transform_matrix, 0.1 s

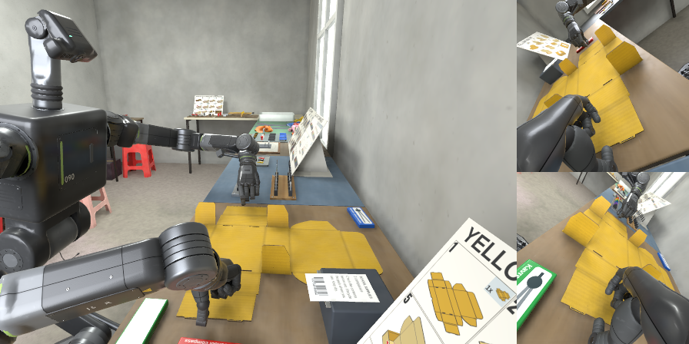R 508 -261 16, 0 9 -100, 11 99 9, 25, tips 17 19 106, 16 75 107, 6 44 75, -10 40 66, -21 39 60. L 509 246 18, 1 -9 -100, -10 99 -9, 25, tips 17 -19 106, 16 -75 107, 6 -44 75, -10 -40 66, -21 -39 60. Base. Camera 631 -732 421, -7 96 -28, 100 7 0
right matrix: -0.994 0.108 0.005 0.508 0.108 0.990 0.088 -0.261 0.005 0.088 -0.996 0.016; gripper: 0.025; thumb: 0.017 0.019 0.106; index: 0.016 0.075 0.107; middle: 0.006 0.044 0.075; ring: -0.010 0.040 0.066; little: -0.021 0.039 0.060
left matrix: -0.995 -0.096 0.012 0.509 -0.096 0.992 -0.085 0.246 -0.004 -0.086 -0.996 0.018; gripper: 0.025; thumb: 0.017 -0.019 0.106; index: 0.016 -0.075 0.107; middle: 0.006 -0.044 0.075; ring: -0.010 -0.040 0.066; little: -0.021 -0.039 0.060
base: 0.000 0.000 0.000

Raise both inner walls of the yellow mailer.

right matrix: -0.994 0.108 0.005 0.507 0.108 0.990 0.087 -0.258 0.004 0.087 -0.996 0.007; thumb: 0.016 0.019 0.106; index: 0.016 0.074 0.107; middle: 0.006 0.044 0.074; ring: -0.010 0.041 0.065; little: -0.021 0.039 0.059
left matrix: -0.995 -0.096 0.012 0.509 -0.096 0.992 -0.085 0.244 -0.004 -0.086 -0.996 0.010; index: 0.016 -0.074 0.107; middle: 0.006 -0.044 0.074; ring: -0.010 -0.041 0.066; little: -0.020 -0.039 0.060
